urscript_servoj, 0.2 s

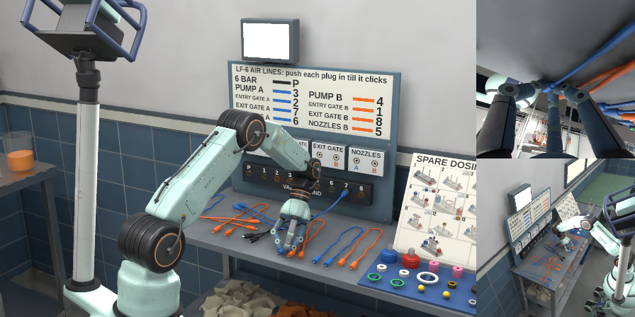R joints -2 43 78 -8 85 85, 432 -16 874, -56 -16 -81, 20 -98 5, 4, tips 0 -22 144, 2 1 146, -7 0 148. Torso joints 230. Base. Camera -728 -995 1677, 67 67 -32, 70 -71 -3
servoj([-0.0385, 0.7438, 1.3567, -0.1419, 1.4821, 1.4879])
rq_move(247)
set_thumb([0.000, -0.022, 0.144])
set_index([0.002, 0.001, 0.146])
set_middle([-0.007, 0.000, 0.148])
set_torso([0.230])
set_base([0.000, 0.000, 0.0000])

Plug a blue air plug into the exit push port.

servoj([-0.0380, 0.7177, 1.3627, -0.1405, 1.4985, 1.4797])
rq_move(162)
set_thumb([0.000, 0.012, 0.123])
set_index([-0.039, -0.022, 0.095])
set_middle([0.039, -0.023, 0.094])
set_base([0.000, 0.000, 0.0002])
